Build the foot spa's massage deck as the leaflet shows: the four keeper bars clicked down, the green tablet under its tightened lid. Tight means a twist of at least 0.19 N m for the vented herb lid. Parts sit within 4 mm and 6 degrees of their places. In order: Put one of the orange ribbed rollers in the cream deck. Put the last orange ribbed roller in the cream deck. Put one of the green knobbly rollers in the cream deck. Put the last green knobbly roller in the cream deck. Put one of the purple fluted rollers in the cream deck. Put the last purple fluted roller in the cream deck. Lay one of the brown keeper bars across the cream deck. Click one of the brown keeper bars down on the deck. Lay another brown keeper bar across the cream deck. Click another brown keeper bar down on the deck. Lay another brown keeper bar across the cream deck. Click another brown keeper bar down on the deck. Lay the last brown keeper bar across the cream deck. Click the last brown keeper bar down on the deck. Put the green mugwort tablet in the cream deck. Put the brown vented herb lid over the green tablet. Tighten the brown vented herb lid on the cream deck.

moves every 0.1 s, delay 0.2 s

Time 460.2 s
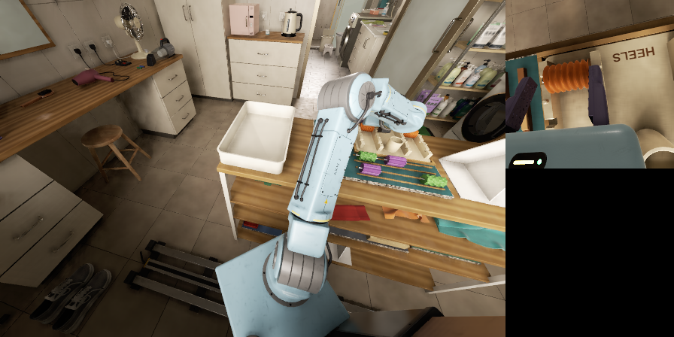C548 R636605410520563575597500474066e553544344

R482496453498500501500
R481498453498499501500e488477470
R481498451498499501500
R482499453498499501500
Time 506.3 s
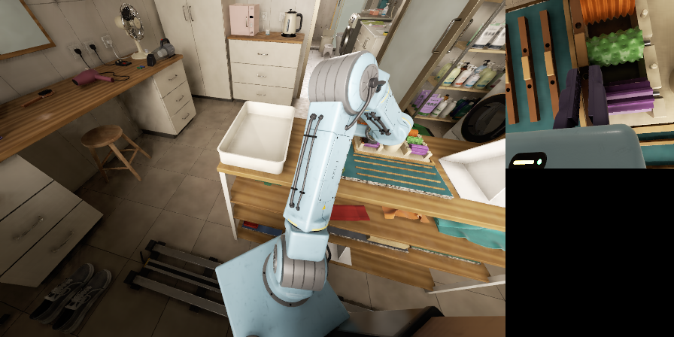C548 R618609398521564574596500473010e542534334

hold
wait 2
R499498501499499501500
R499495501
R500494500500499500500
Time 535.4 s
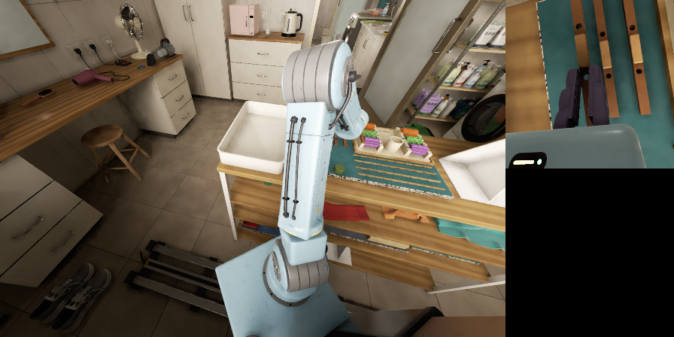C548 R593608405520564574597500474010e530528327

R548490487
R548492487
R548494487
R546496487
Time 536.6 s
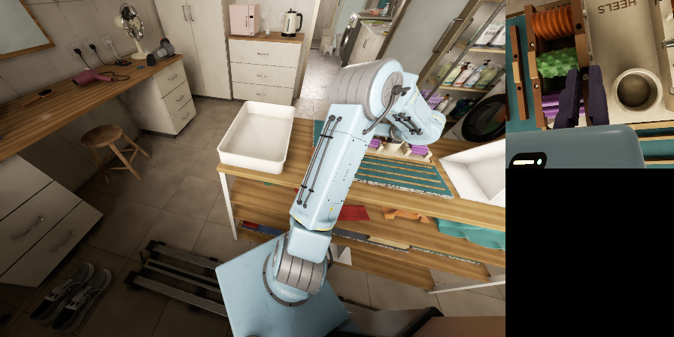C548 R634605393520564574597500474010e554536334

R500501500
R500503500
R500505500
R500505500
R500505500
R500505500
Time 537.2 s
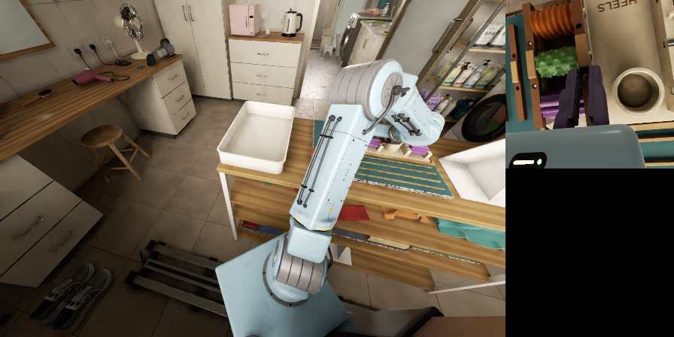C548 R634607393520564574597500474010e555537335

R500504500
R500504501
R500503500
R500504500
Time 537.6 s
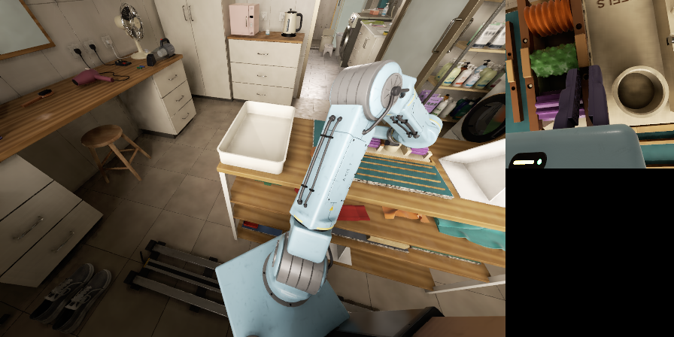C548 R634609393520564574597500474010e555537335

R500500500500500500500
hold
hold
hold
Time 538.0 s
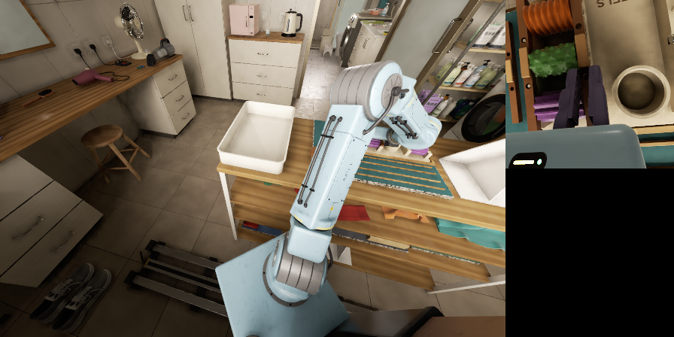C548 R635609393520564574597500474010e555537335

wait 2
R500500500500500500511
hold
R500500501
hold
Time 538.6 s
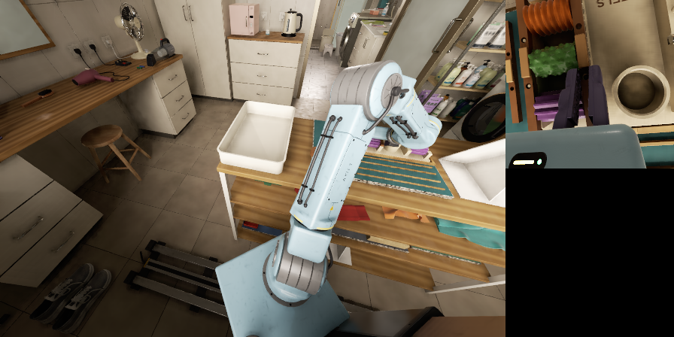C548 R635609393520564574597500474019e555537335

hold
R500498500
R501495499
R501492500
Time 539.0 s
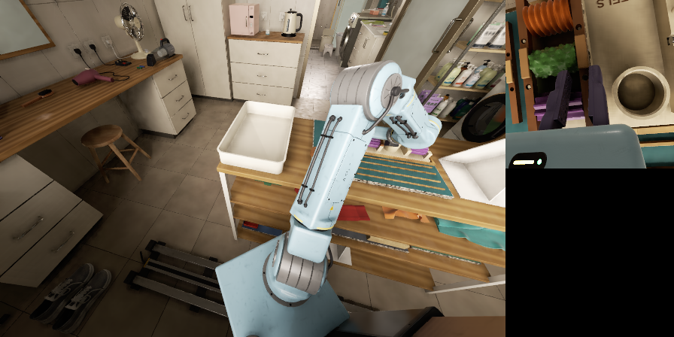C548 R635609394520564574597500474021e555537335

R501490502
R500493507
R500496511500500500479
R501500511
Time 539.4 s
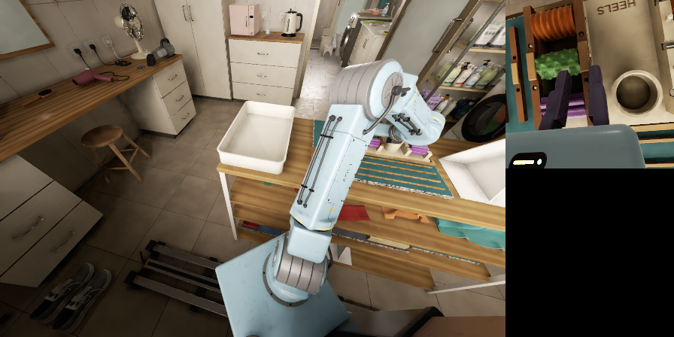C548 R635605395520564574597500474021e554537335

R501502508
R501502504
hold
hold
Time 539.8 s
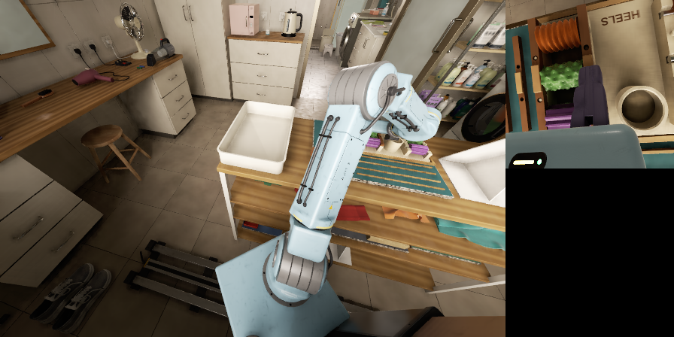C548 R635605398520564574597500474000e555538337

R500500500
hold
R500501500
R500503500
R500505500
R500505500
R500505500
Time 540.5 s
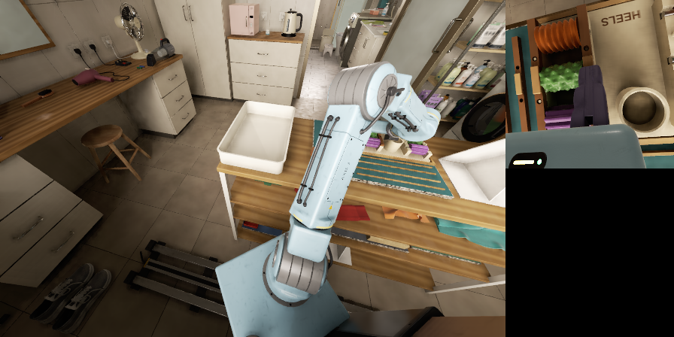C548 R635606398520564574597500474000e555539337

R500506500
R500507500
R500509500
R500510500498500501500
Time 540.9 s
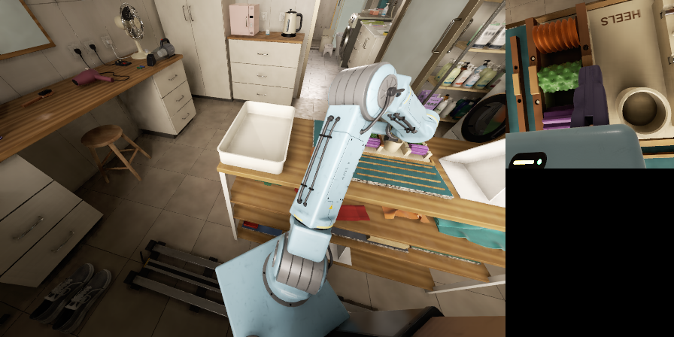C548 R635607399520563575597500474000e555539337

R500511500
R500512500
R500514500
hold
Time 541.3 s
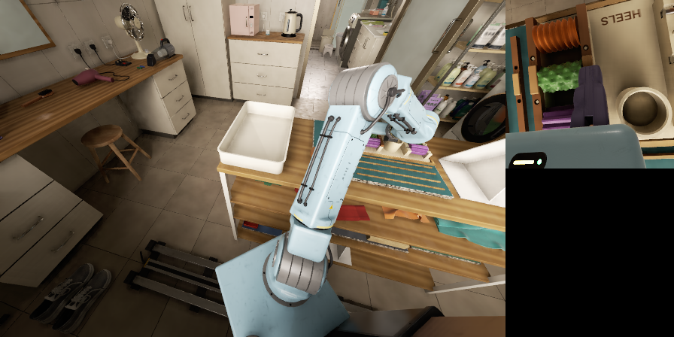C548 R636607399520562576597500474000e556539337

R501501501499500500500
R500501501498500501500
hold
hold
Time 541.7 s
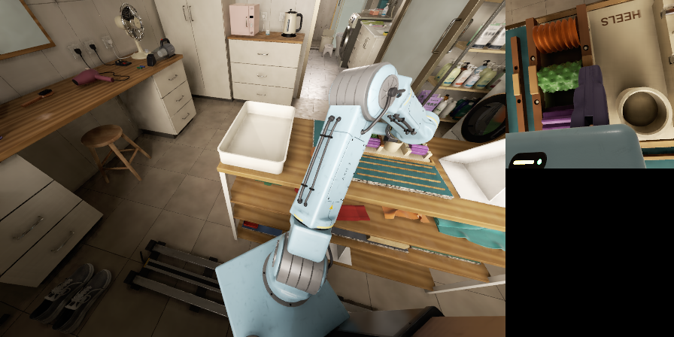C548 R636606398520563575597500474000e555539337

hold
R500502500500500500500
R499500500499500500500
R496493500498500501500
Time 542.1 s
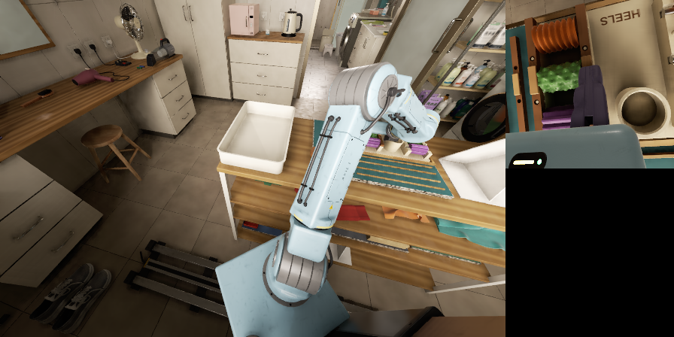C548 R636607398520563575597500474000e555539337

R488489501497500501524
R474492502493500502500
R460499503489500503500
R454504504487500503500
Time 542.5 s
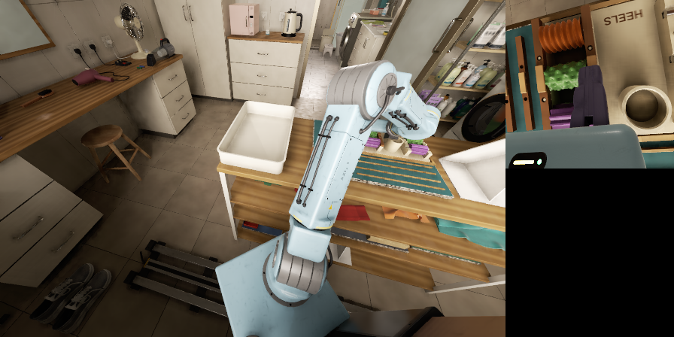C548 R632604399519566572597500474005e550536335

R453506503487500503500
R453507504487500503500
R456507503487500503500
R463509503489500503500
